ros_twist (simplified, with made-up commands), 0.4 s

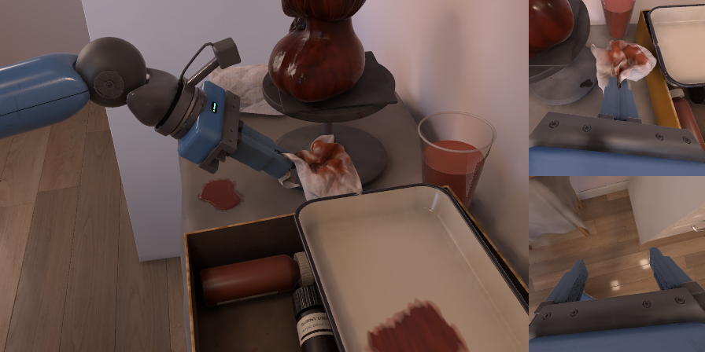R 582 6 146, 42 25 -87, 65 -76 10, 94. L 518 643 91, 60 51 -61, 56 -82 -13, 3. Camera 902 124 540, -50 64 -59, 81 59 -5

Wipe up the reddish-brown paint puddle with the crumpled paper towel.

right_twist: {linear: {x: 0.000, y: 0.000, z: 0.000}, angular: {x: 0.00, y: 0.00, z: 0.00}}
right_gripper: {position: 0.094}
left_twist: {linear: {x: -0.193, y: -0.059, z: -0.001}, angular: {x: -0.23, y: 0.21, z: 0.18}}
left_gripper: {position: 0.006}
